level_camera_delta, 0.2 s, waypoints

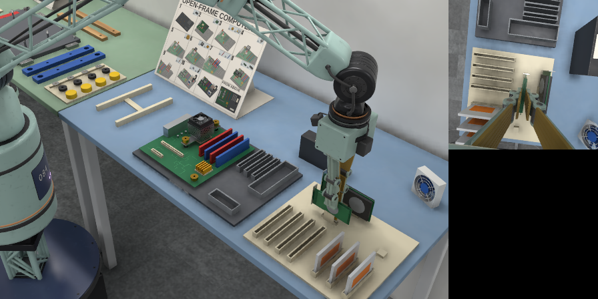R 276 877 946, 0 100 0, 71 0 71, 9. Base. Camera 1744, 0 61 79, 100 -1 0

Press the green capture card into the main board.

R479455512500500500491 B500500500
